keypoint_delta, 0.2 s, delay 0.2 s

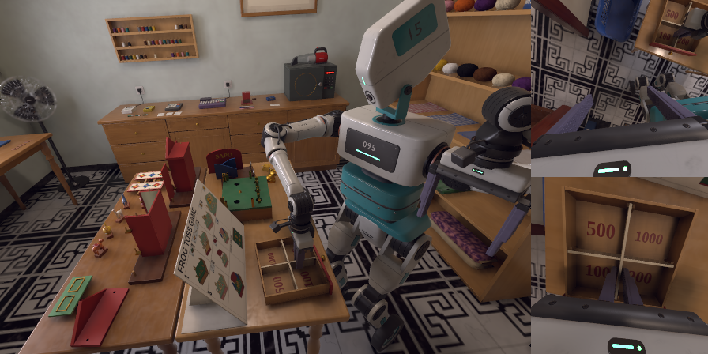R 83 727 590, 0 100 0, -18 0 98, 15. L 390 400 400, 0 100 0, -54 0 84, 128. Base. Camera 759, -2 53 85, 100 5 0

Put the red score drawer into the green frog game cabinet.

R500488500500500500500500500 L500500500
